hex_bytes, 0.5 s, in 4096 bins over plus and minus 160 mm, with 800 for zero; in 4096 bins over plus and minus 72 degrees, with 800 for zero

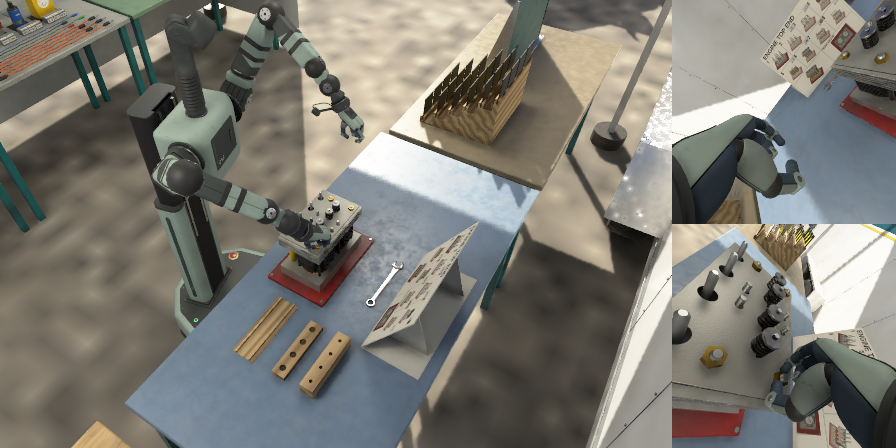R -71 1234 1036, -1 100 0, 87 1 49, 6, tips 15 25 91, 15 50 91, 5 36 58, -8 34 52. L 38 1147 1436, 0 100 0, -82 0 57, 14, tips 14 -21 90, 14 -59 91, 5 -36 62, -8 -34 56. Base. Camera 1428, -1 74 68, 100 1 0

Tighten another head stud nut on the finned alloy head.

8037FE7F77FD8099D0FFF8008008008008008008008017E18008017DE7FD803800800800800D48800800800800800800800800800800800800800800800
